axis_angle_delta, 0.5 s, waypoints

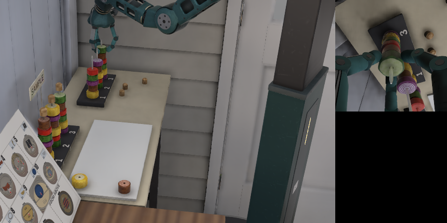R 654 -67 145, 0 0 -100, -88 48 0, 34, tips 0 -25 152, 22 13 152, -21 12 152. Base. Camera -451 1400 894, 42 -77 -48, -86 -51 6

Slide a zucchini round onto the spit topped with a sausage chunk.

position: 0.0 -0.1 2.1; gripper: 4.0; thumb: 0.0 -0.4 0.0; index: 0.3 0.2 0.0; middle: -0.3 0.2 0.0
base: 0.0 0.0 0.0
